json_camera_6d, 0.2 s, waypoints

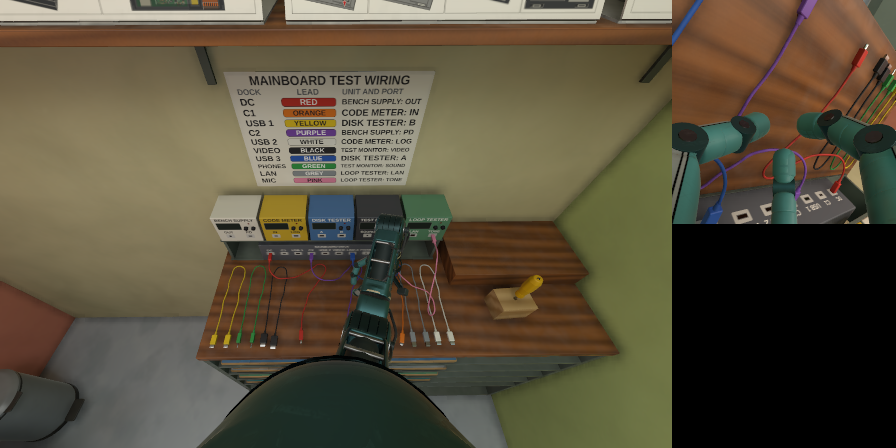R 68 190 801, -54 66 52, -84 -38 -39, 25, tips 0 -21 152, 18 10 152, -18 10 153. Base. Head 0 50. Camera 832, 0 -64 -77
{"arm": {"position": [0.068, 0.190, 0.801], "rotation": [0.064, 0.644, -0.763, -0.839, -0.379, -0.390], "gripper": 0.025, "thumb": [0.000, -0.021, 0.152], "index": [0.018, 0.010, 0.152], "middle": [-0.018, 0.010, 0.153]}, "base": [0.000, 0.000, 0.000], "head": [0.001, 0.873]}

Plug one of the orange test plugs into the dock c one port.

{"arm": {"position": [0.160, 0.231, 0.772], "rotation": [0.394, 0.271, -0.879, -0.901, -0.079, -0.428], "gripper": 0.025, "thumb": [0.000, -0.021, 0.152], "index": [0.017, 0.010, 0.152], "middle": [-0.018, 0.010, 0.152]}, "base": [0.000, 0.000, -0.001], "head": [-0.004, 0.859]}
